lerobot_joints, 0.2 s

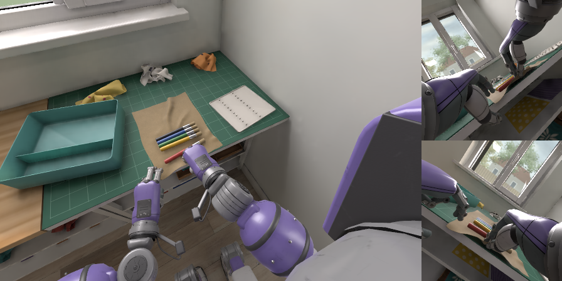R joints 2 11 -26 129 -29 -38 30, 400 -58 23, 52 9 -85, 84 14 53, 0, tips 15 43 125, 25 47 124, 6 50 127, -10 43 55. L joints 42 46 -86 123 -65 -67 98, 372 51 8, 66 -18 -73, -70 20 -69, 50, tips 15 -14 125, 23 -79 125, 6 -79 125, -10 -40 66. Torso joints 429. Base. Head -23 56. Camera 152 -28 498, 51 -22 -83, -40 -92 0
{"right_j1.pos": 1.6, "right_j2.pos": 11.5, "right_j3.pos": -26.1, "right_j4.pos": 129.3, "right_j5.pos": -29.3, "right_j6.pos": -38.0, "right_j7.pos": 29.7, "right_grip.pos": 0, "right_thumb_x.pos": 14.8, "right_thumb_y.pos": 42.7, "right_thumb_z.pos": 124.6, "right_index_x.pos": 25.0, "right_index_y.pos": 47.2, "right_index_z.pos": 124.5, "right_middle_x.pos": 6.1, "right_middle_y.pos": 50.3, "right_middle_z.pos": 126.8, "right_ring_x.pos": -10.0, "right_ring_y.pos": 42.7, "right_ring_z.pos": 55.4, "left_j1.pos": 42.2, "left_j2.pos": 45.6, "left_j3.pos": -86.3, "left_j4.pos": 122.8, "left_j5.pos": -65.1, "left_j6.pos": -66.7, "left_j7.pos": 98.1, "left_grip.pos": 52, "left_thumb_x.pos": 14.9, "left_thumb_y.pos": -14.2, "left_thumb_z.pos": 124.8, "left_index_x.pos": 23.3, "left_index_y.pos": -79.3, "left_index_z.pos": 124.9, "left_middle_x.pos": 6.3, "left_middle_y.pos": -78.8, "left_middle_z.pos": 125.4, "left_ring_x.pos": -10.1, "left_ring_y.pos": -39.6, "left_ring_z.pos": 66.2, "t1.pos": 428.6, "forward.pos": 0.0, "left.pos": 0.0, "turn_left.pos": 0.0, "pan.pos": -23.4, "tilt.pos": 56.3}

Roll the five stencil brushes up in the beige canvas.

{"right_j1.pos": 1.5, "right_j2.pos": 11.5, "right_j3.pos": -26.1, "right_j4.pos": 129.4, "right_j5.pos": -29.3, "right_j6.pos": -38.0, "right_j7.pos": 29.7, "right_grip.pos": 1, "right_thumb_x.pos": 19.4, "right_thumb_y.pos": 77.1, "right_thumb_z.pos": 105.7, "right_index_x.pos": 18.6, "right_index_y.pos": 33.9, "right_index_z.pos": 117.5, "right_middle_x.pos": 4.0, "right_middle_y.pos": 30.8, "right_middle_z.pos": 114.0, "right_ring_x.pos": -9.9, "right_ring_y.pos": 42.0, "right_ring_z.pos": 56.0, "left_j1.pos": 43.1, "left_j2.pos": 44.4, "left_j3.pos": -86.2, "left_j4.pos": 121.7, "left_j5.pos": -64.9, "left_j6.pos": -65.0, "left_j7.pos": 97.9, "left_grip.pos": 52, "left_thumb_x.pos": 14.9, "left_thumb_y.pos": -14.3, "left_thumb_z.pos": 124.9, "left_index_x.pos": 23.3, "left_index_y.pos": -79.5, "left_index_z.pos": 124.9, "left_middle_x.pos": 6.3, "left_middle_y.pos": -78.8, "left_middle_z.pos": 125.5, "left_ring_x.pos": -10.1, "left_ring_y.pos": -40.6, "left_ring_z.pos": 66.2, "t1.pos": 428.6, "forward.pos": 0.0, "left.pos": -0.1, "turn_left.pos": 0.0, "pan.pos": -23.4, "tilt.pos": 56.3}
